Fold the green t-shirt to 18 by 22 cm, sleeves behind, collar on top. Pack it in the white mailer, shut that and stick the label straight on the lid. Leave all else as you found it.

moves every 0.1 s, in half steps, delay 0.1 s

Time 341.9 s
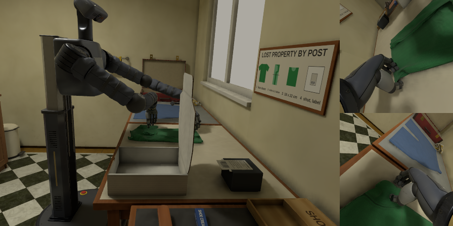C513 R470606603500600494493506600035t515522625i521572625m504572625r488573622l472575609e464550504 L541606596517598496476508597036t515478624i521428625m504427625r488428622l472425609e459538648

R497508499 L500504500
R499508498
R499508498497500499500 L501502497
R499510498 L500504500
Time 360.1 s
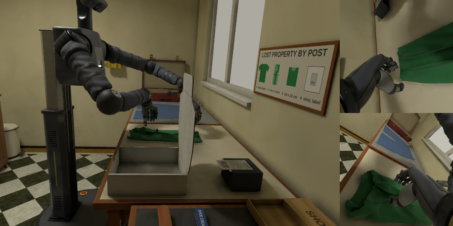C513 R472587558502599517524483596050t515514624i521580625m504580625r487580622l472582610e445542449 L534585578512596525451483586049t515485624i521421625m504421626r488421622l472419609e465514645

R490500480502530503500m500499500 L453492526481478504500
R489500481501528502500t500501500 L451494523483478503500t500499500i500501500m500501500
R487502482501526502500 L449496519484478500500e460500550
R486502485501526502500r500499500l500499500 L447498516484478500500
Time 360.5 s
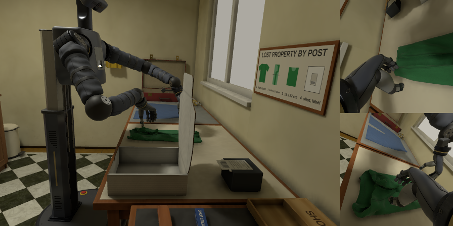C513 R470587555504598518543483589049t515515624i521579625m504579625r487580622l472582610e438546447 L524584583506599515439492579047t515484624i521422625m504422626r488421622l472419609e458515655

R486502485501526502500i500499500m500499500 L442500516484480500500
R486504485501526502500i500499500m501500500r500499500 L439502516484480500500r500501500l500501500
R483504484503524501500t500505500i500498500m500499500 L437504515486478499500
R483506484503524501500t500501500i500500501r500499500l500499500 L433508513485478498500
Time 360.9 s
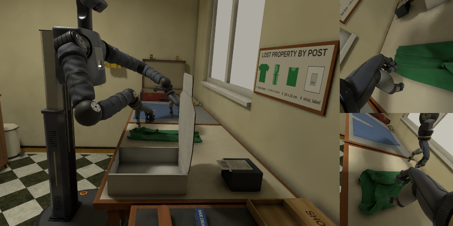C513 R467588551506598518560482578048t515515624i521578625m504579625r487579622l472581610e429551446 L512584586505600504427502568047t515484624i521423625m504423626r488422622l472420609e448516665

R482508485503524501500t500505499i500497500m500498500 L431508509485478498500
R483508487503524501500t500499500i500499500r500499500 L430510507485480498500m500501500
R483510487503522501500 L430510507486480497500t500499500
R482510490504520500500r500499500 L430512505489482497500
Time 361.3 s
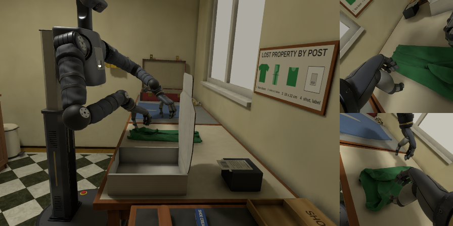C513 R463589548508598519573481565042t515519624i521576625m504577625r487578622l472580610e418555445 L497586588508599493417510555046t515484624i521423625m504423626r488422622l472420609e435521673

R481510492503520498500 L433512501491482496500
R484508493502518499500e465512507 L433512498492482498500e455514511
R485508495502518499500e469510507 L433512494493484497500e460514508
R484510496503516501500e463512508 L435514493495484496500e460520503
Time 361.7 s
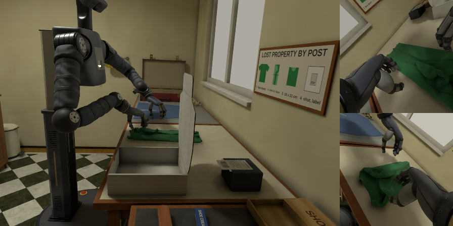C513 R460591546512597520582479553044t515517624i521577625m504577625r487577622l472580610e409558446 L482588588512598487411516542045t515483624i521423625m504423626r488422622l472420609e423524677

R484510496503516501500e461512509 L435516490493484497500e461524500
R484510496502516499500e463510508 L435516490493486497500e463526497
R484510496503514498500 L436518487495486496500e464530494
R484510496502514499500 L437520484495486496500e465532488
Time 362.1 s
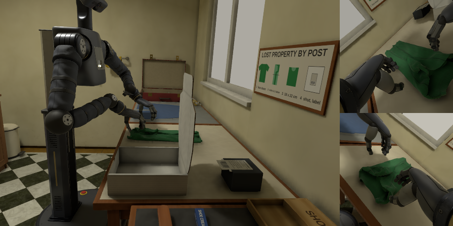C513 R456593545514597520588478542044t515517624i521577625m504577625r487577622l472580610e401560448 L468591586516597484407520530045t515483624i521423625m504423626r488422622l472420609e414529677

R486510497502512499500 L443520483496488498500e468532486
R487508498502510499500 L451518485496490498500e473528486
R490506499502506499500 L463514489499494498500
R493506500500504500500 L474508492499496498500
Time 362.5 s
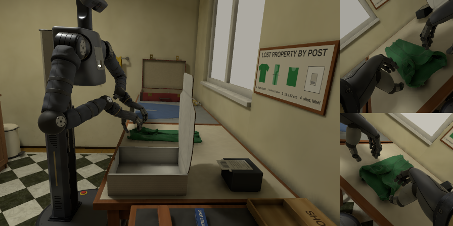C513 R453595544517596521591477533044t515517624i521577625m504577625r487577622l472580610e394561450 L455595583520596482405524520045t515483624i521423625m504423626r488422622l472420609e407536674

L488504496
hold
hold
L500500500
Rt500499500i500501500m500501500r500501500 Lm500499500
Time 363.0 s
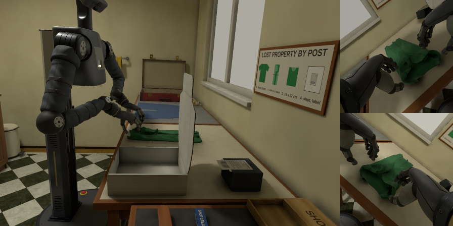C513 R452596544517596521592477532044t515517624i521577625m504577625r487577622l472580610e392562451 L452596582521596482405524518045t515483624i521423625m504423626r488422622l472420609e405538673

R500502500 L499502498501500502500
R502504499499500503500t500497500i500502500m500502500r500502500l500502500 L500506496500500504500t500501500i500499500m500498500r500499500l500499500
R502506499499500505500i500502500m500502500r500502500 L500510493501500506500
R502510499497500507500t500496500i500504500m500504500r500504500l500504500 L501510490502500508500t500503500i500498500m500498500r500498500l500498500
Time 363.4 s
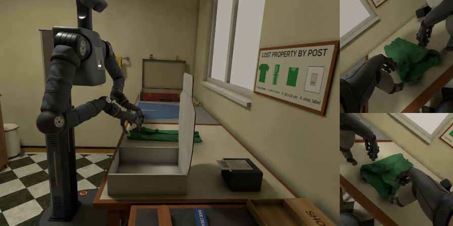C513 R452597544516597520592478532048t515515624i521578625m504578625r487579622l472581610e393562451 L452597581519597482404522519047t515484624i521422625m504422626r488422622l472420609e405538673

R502514499498500508500 L501512490502500511500
R503514498498500508500t500497500i500503500m500503500r500503500l500503500 L499514491502500511500t500503500i500498500m500498500r500498500l500498500
R503514498498500508500t500497500i500503500m500502500r500502500l500502500 L500516493501500509500
R503516501496500509500t500497500i500503500m500503500r500503500l500503500 L501518495502500508500i500498500r500498500l500498500
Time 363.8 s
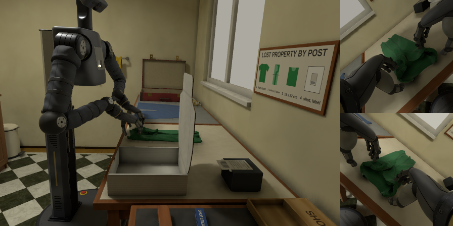C513 R453600544510598518593485532056t515511624i521582625m504582625r487583622l472585610e395562452 L451601579511598484403514519052t515487624i521420625m504420626r488420622l472417609e408541670

R503518501495500508500 L502518496502500508500t500501500
R503518501497500507500t500498500i500502500m500503500r500503500 L503516498501500506500t500501500m500499500
R503516501499500505500 L502514499500500504500r500499500
R503514501499500505500t501498500l501501500 L502514499
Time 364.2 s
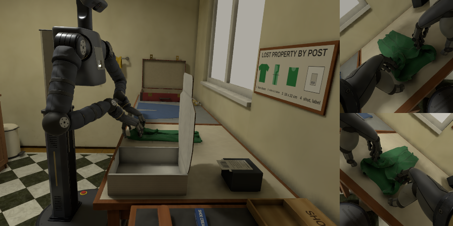C513 R453604544505599516594490532061t514509624i521585625m504585625r487586622l472588610e397563453 L452604578507599485402510519054t515488624i521419625m504419626r488418622l472416609e409543669

R501510502i500501500 L502510499501500502500
R501508502t500499500 L500508500
L500504500
Rl500501500
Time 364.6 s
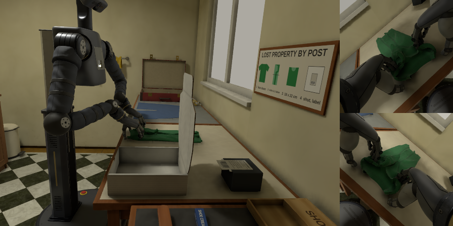C513 R453606544503599516594492532063t515508625i521586625m504586625r487586622l473589609e397563454 L452606578506599485402509519054t515488624i521419625m504419626r488418622l472416609e409543668

hold
Rl499500500
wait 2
R500502500l500501499 L500502500
R500504500
R500506500 L500502500
R501506502l500502499 L500502500
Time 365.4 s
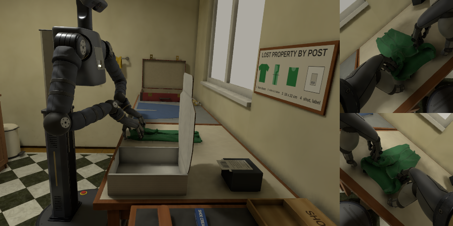C513 R453606544503599516594492532063t515507625i521586625m504586625r487587622l473585610e397563454 L452606578506599485402509519054t515488624i521419625m504419626r488418622l472416609e409543668

R500508500l500502499 Lm500500499
Rl500502499 L502504499
R500506500t501501500l499502499
Rl499502499
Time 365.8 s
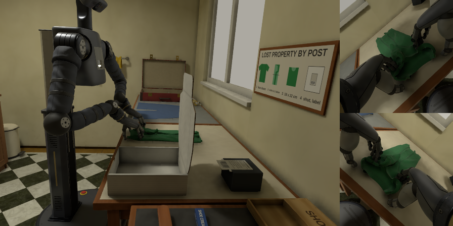C513 R453606544503599516594492532064t514507624i521586625m504586625r487587622l474583611e397563454 L452606578506599485402509519054t514488624i521419625m504419625r488418622l472416609e409544668

Lt501500500
hold
Rt502501500
Lm500500501
Rt501502500r500497500l499505498 Lm500499501r500503500l500502500
Rt501509500i500496500m500498500r500494500l499501498 Lt501494500i500503500m500501500r500506500l500506500
R503504501t501517500i499492500m500496500l499500498 L502502499t501486499i500507499m500503499
Rt502527497i499487499m500493499r500496500 L504502500499500498500t502477497i500512499m500506499
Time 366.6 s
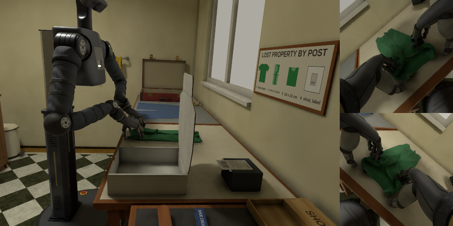C513 R454607544503599515594492533055t515513624i521582625m504584625r487582622l473582610e397564454 L452607578506599485402508519047t515483624i521422625m504420625r488423622l472421609e409544668

R505502501t502527495i500486498m500490499r500495500l499497499 Lt502477495i500513498m500508499r500504500l500503500
R505502501501500497500t500492500i500501500m500496500r500499500l499500500 L503500501499500498500i500510498m500508499r500506500l500506500
R503502501502500496500t499485503i500504501m500496501r500498500l500498500 L502502499498500497500t500499501i500503500m500506500r500508500l500508500
R500504500t499485503 L502502499500500496500t499508503i500499501r500507500l500507500
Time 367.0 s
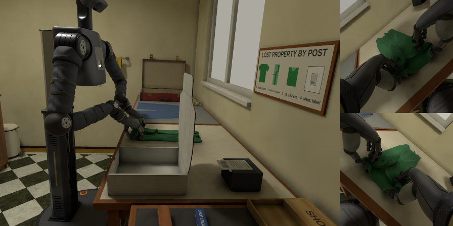C513 R455607545504599516594491533035t516526623i521575625m504578624r487578622l472581609e398564454 L453607578507599485402510519016t517462620i521434623m504428624r488428622l472426609e409544668

R503504501501500497500t499497501i500498500m500496501r500496500l500496500 Lt499509503i500498501
R503506501500500496500t500504500m500499500r500494500l500494500 L503502498500500496500t499507502i500498501m500500501r500501500l501500500
R503506501501500495500t501514498i500492499m500498499r500494500l500494500 L504502500t499505501i500498501m500501501r500498500l501498500
R503506501501500495500t502525494i500488498m500495499 L503502501498500497500t499505501i500498501r500497500l500497500
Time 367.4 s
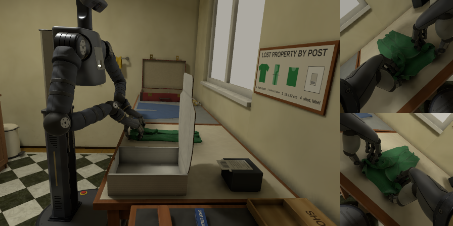C513 R455606545507598517594488532039t515520624i521574625m504575625r488573622l472575609e397564454 L454607578510598484403513519026t515471623i521432625m504429625r488433622l473431609e409544668

R504504500501500495500t502530490i500484496m500492498r500497500l500497500 L503502501499500494500t500503501i500501500m500503500r500499500l500499500
R503502501503500493500t502522492i500487497m500491498r500496500l500496500 L503504501499500494500t500495499i500503499m500501499r500504500l500504500
R503502501503502493500t501512496i500491498m500492499r500495500l500495500 L503504501499500494500t501485496i500508498m500503499
R503504501503500493500t500504499i500493499m500495500r500495500l500495500 L503504501500500493500t502475492i499512497m500505498
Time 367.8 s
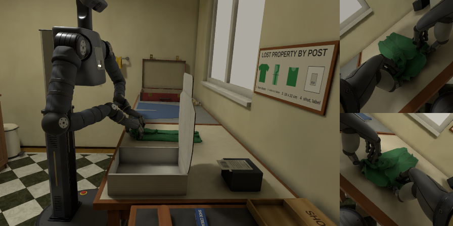C513 R456607545512597519593482532003t517546618i521563623m504566623r488567622l472569609e395564454 L454607578514598483403518519019t516468623i521435624m504432624r488434622l473432609e407544668

R504506502503500493500t501508497i500490498m500495499r500495500l500495500 L503500498498500492500t502476490i499513496m500506498r500502500l500502500
R503506501503500493500t500507498r500496500l500496500 L503500498498500492500t501486495i500508498m500505499r500502500l500503500
R503504501501500495500t500509496i499490497m500495499r500497500l500496500 L503502501499500491500t500498500i500504499m500502500r500503500l500503500
R503504501502500492500t501512495i499488496r500497500 L503504501499500491500t500502502i500502500m500500501r500503500l500503500
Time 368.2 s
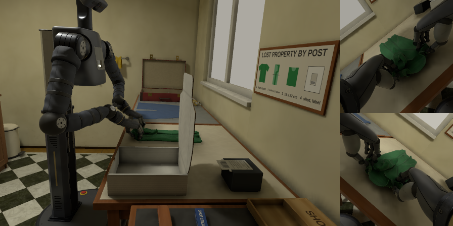C513 R457607546516596521592478532002t517546619i521562624m504563623r488563622l472564609e393563454 L455607577519596482404523519002t517455619i521439624m504437623r488436622l473435609e406545668

R503506501502500492500t501513494i499487496m500495499l500498500 L503502501498500492500t500501502i500503500m500501501r500503500l500503500
R503506501502500492500t501514494m500495499r500498500 L502500499498500492500t500500501
R503504501502500492500t501515493i499485495m500495499r500498500l500498500 L502502499499500491500t500498499i500504499m500502500r500502500l500502500
R503504501504500491500m500495499 L503504498499500491500t500497499i500505499m500503500r500503500l500502500
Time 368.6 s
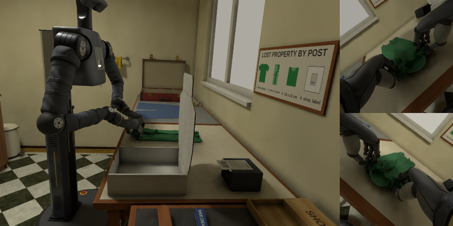C513 R458607546523595522590471531000t517546620i521562625m504561623r488560621l472562609e391563454 L455607577526595481406529518003t517457621i521440624m504437624r488440622l472438609e404545667

R503506501505500492500t501516493i500484495m501494499r500498500 L503504501498500492500
R502504499502502496500l500499500 L501502502499500494500t500495499i500505499
Rt501516492i500483494l500498500 Lt500491497i500507498m500503499l500501500
R503504501500500500500t501517492i499482494m500493498r500498500 Lt501488495i499509497m500504498r500501500
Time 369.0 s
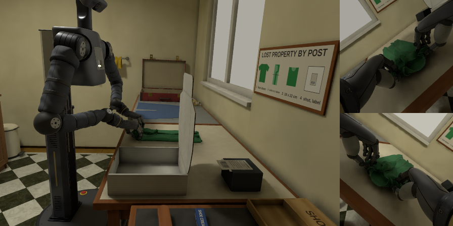C513 R458607546527593524589466530000t518547620i522562625m505561624r488558621l472560609e388563454 L456607577531593480408535518002t517457621i521441625m504439625r488442622l472440609e402546667

Rt501517491 L503504501t501485494i499511496m500506498l500502500
R502506499t500518491l500499500 Lt501483492i499513495r500501500
Ri498482493m500493497r500499500l500499500 L502502499t502480490i499515494m501506497r500501500
Lm501507497r500501500l500501500
Rr500498500
Lm500506498
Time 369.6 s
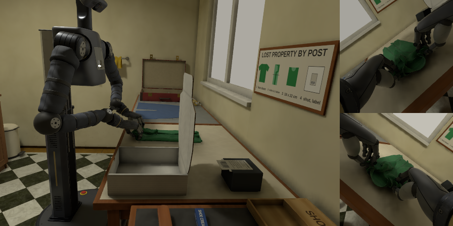C513 R458607546528593524589465531000t518546621i522562626m504559624r487556621l472558609e388563454 L456607577531593480408535518000t516455621i520440625m504441624r488444622l472442609e402546667

Rr500499500 Lt502480490i500516494r500501500
hold
Lm500506498
Rt501519491 Ll500501500
R502504499l500499500 Lm500507498
R502498499 L501496502t502479490
R502490499i498481493r500499500 L504488502498500501500i499517494r500501500
R503480498t500519490 L507478503t502482492i500516495
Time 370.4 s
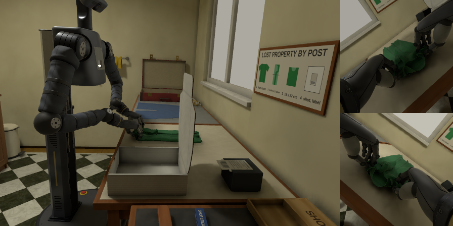C513 R458607546527593524589466531000t518547621i522562626m504559624r487555622l472557609e388563454 L456607577531593480408534518000t517455621i521440625m504442625r488445622l472444609e402546667

R508470498t499513494i498484494m500495498r500499500 L509470504498500501500t500489496i500512497m501504499r500501500l500501500
R511464498t499505498i499489496m500497499 L511464503498500501500t500494498i500509497m501503499r500501500
R513462499t499504499i499489497 L514462503498500501500t499493497i499510497r500502500l500502500
R516462500499500503500m501498500 L518462503497500502500t500492497
